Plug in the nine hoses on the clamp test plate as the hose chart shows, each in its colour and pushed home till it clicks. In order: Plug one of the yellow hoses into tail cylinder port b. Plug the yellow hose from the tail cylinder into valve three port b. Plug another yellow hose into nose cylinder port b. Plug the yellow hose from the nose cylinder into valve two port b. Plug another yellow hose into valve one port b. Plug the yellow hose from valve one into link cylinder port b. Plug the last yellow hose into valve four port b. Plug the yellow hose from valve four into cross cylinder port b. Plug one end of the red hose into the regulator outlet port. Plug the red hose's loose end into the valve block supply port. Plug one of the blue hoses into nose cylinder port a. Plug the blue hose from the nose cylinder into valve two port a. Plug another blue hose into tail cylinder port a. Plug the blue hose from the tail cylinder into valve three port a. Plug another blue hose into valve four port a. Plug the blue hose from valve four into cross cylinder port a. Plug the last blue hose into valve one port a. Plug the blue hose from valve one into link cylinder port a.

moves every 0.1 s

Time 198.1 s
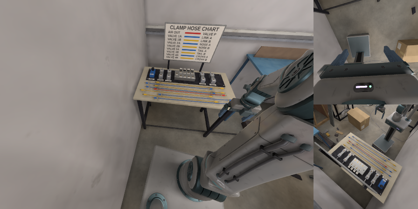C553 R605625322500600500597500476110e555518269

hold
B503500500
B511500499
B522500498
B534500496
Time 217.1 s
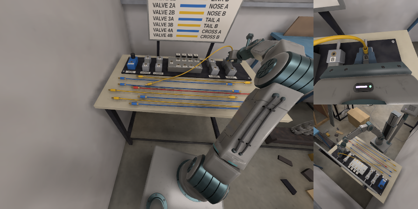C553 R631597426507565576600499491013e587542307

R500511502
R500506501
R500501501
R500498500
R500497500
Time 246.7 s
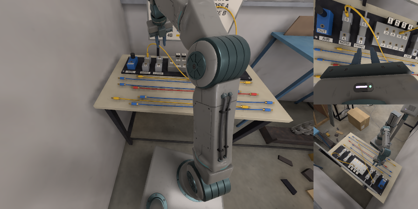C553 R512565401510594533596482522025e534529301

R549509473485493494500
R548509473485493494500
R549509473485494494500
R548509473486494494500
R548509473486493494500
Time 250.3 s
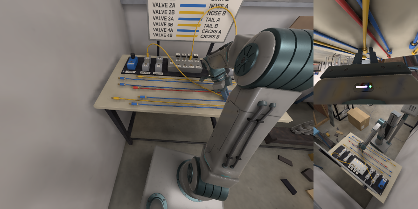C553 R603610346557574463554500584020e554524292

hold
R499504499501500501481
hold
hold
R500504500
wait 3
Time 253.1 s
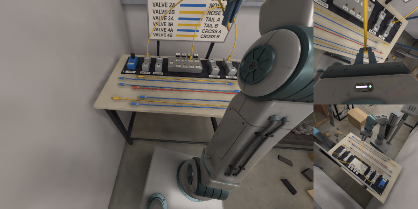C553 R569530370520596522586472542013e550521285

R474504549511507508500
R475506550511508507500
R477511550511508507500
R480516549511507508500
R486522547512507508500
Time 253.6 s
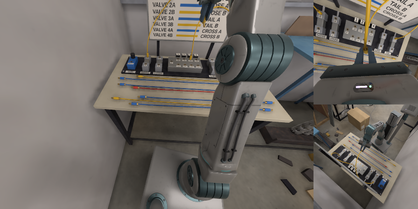C553 R555535400510591540595479522013e549529302

R490529545512507507500
R494535540511507506500
R498541535511507506500
R500546529511507506500
R502548523511506505500
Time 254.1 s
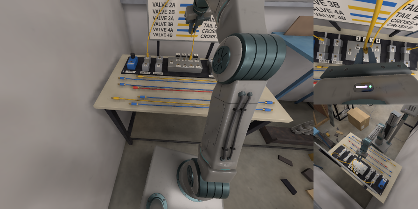C553 R552555420506582557599488506013e548529302

R502550521511506505500
R503550518511506505500
R502550515510506505500
R502547511509506504500
R502535505508504503500
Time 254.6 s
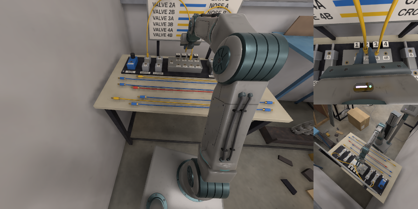C553 R553581430506571571600497494013e548529302

R502522501505503502500
R501511499
R500506500501501500500
R501503500501500500500
hold
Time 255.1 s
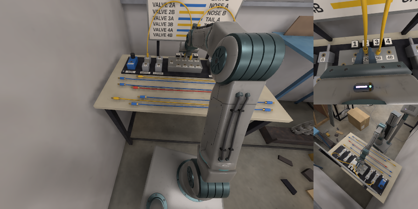C553 R553588430507567574600500491013e547529302

hold
hold
hold
R500505499
R500509498
R500510499
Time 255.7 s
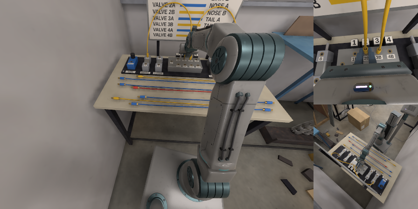C553 R553591430507567574600500491013e547529302

R500508499
R500508500
R500507500
R500506500
hold
hold
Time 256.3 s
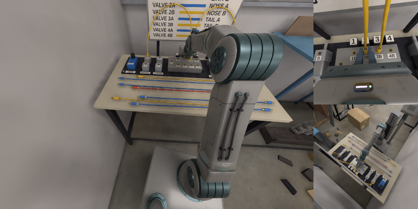C553 R553593430507566575600500491013e547529302

R500501500
R500496500
R500495502
R500496503
R500502503
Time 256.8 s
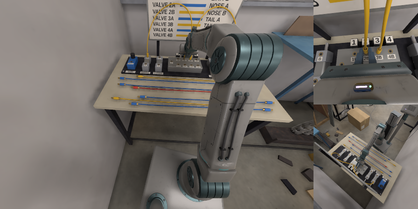C553 R553591431507567574600500491013e547529302

R500505501
R500507500
R500507500
hold
R500503500
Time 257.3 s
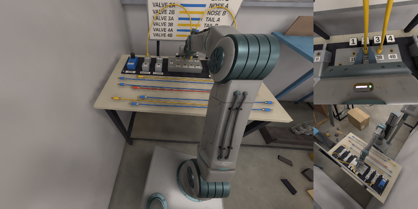C553 R553594431507566574600500491013e547530303

hold
hold
R500507501
R500512501
R500516502
R500516502
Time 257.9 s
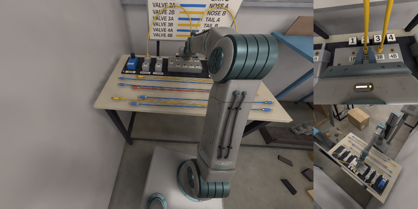C553 R553595431507566575600500491013e547530304

R500519502
R500520502
hold
hold
R500511502
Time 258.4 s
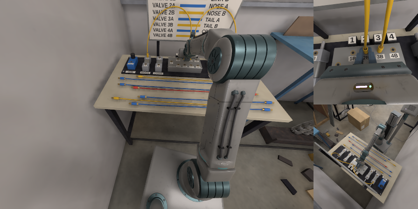C553 R553597432507565576600500491013e546530305

R500505502
R500501501
R500498501
R500497500
hold
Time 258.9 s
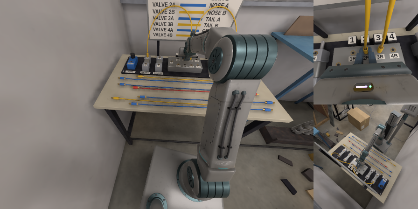C553 R553596431507567574600500491013e547530304

hold
R500497500501500500515
hold
R500500500
R501502500
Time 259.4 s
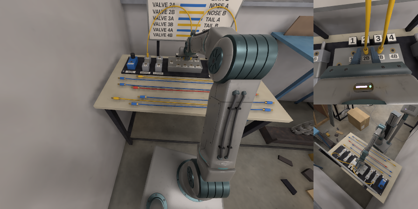C553 R553596431507566574600500491028e547530304

R500497495
R499489487
R498482481499501501500
R499480479496503504500
R498479479494506507500
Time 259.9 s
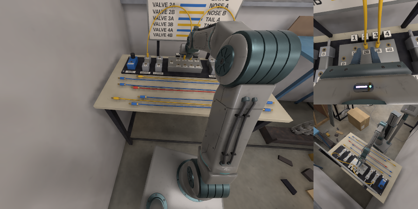C553 R553588423507569572599503488028e547526297

R498478478492509509500
R496479478490510511500
R495482481489510512500
R491487484489510511500
R485490485490511511500
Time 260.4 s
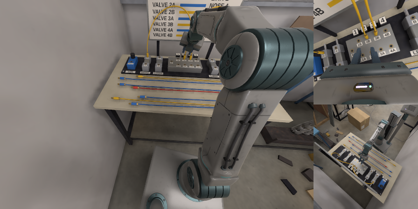C553 R549579413503582557593519467028e546524292

R480492486490511512500
R476495487490510512500
R471498488489510511497
R467500488489510511497
R465502489490511512500
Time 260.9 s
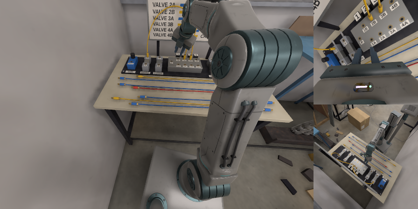C553 R534577406494591541578530445025e543525294

R466503490490511512500
R467503491490510511500
R468503492490510511500
R468503492490510512500
R467503492490510512500
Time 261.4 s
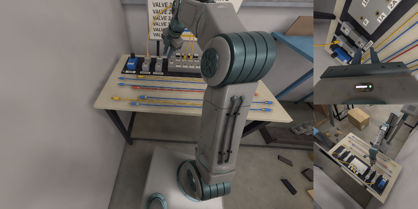C553 R516579401481595526558533426025e540527299

R467502491490510512500
R467502491490510512500
R468503492490511512500
R469504492490511511500
R472507492489510511500
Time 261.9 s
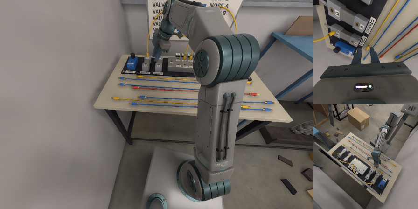C553 R499580397465592514535527410025e537529302

R475510494490510512500
R479513495490510512500
R482516495490510512500
R486520496490511512500
R489522497490511512500
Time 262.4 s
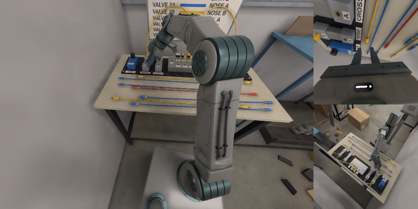C553 R488589394447584506511515402025e537531305

R492524498490510511500
R496526499491510511500
R498523499493508510500
R500517500495506507500
R499510500496503504500
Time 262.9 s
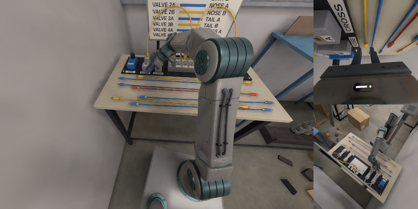C553 R487600394434575504496502400025e540533308

R500504500
R501502500500501500500
R500501500500501500500
hold
hold
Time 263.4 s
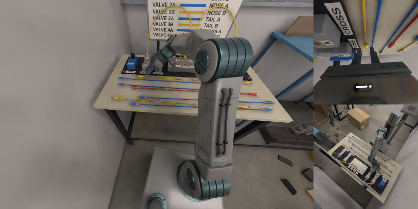C553 R486602394433574504494500400025e540533309

hold
hold
R492502500500501500497
R484504501
R477506501500502500500
R477508502500503500500
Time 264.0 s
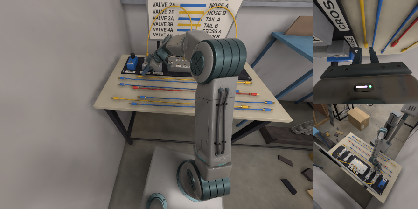C553 R479604394433574506492500400022e538534309

R483513501
R491516501
R497516500500500500497
R500514499500500500497
R501509500
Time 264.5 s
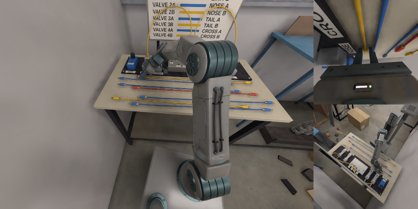C553 R475611395433574506491500400019e536536312

hold
R501504500
hold
R501504500500500499481
hold
hold
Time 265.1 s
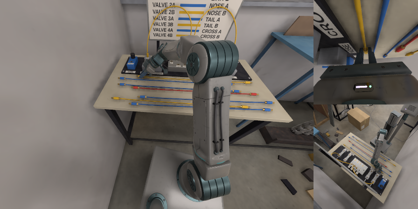C553 R476611395433574507491501400013e536536312

hold
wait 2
R501494500
R502484500501498497500
R503473500505494494500
R505469502508491491500
